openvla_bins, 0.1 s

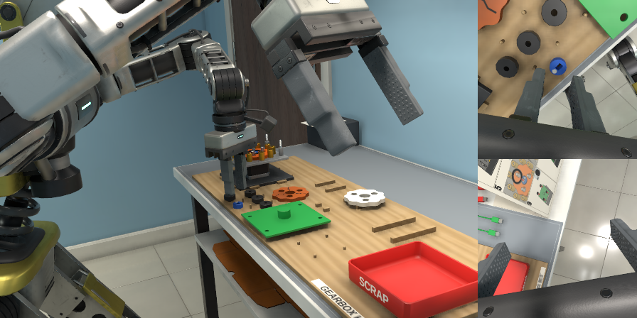R 115 -32 410, 47 87 -15, -68 25 -69, 110. L -7 55 1002, 8 96 27, -62 26 -74, 28. Base. Camera 378, -8 -96 -27

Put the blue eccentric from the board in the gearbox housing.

128 128 128 128 128 128 255 129 134 130 128 128 128 65 128 128 128
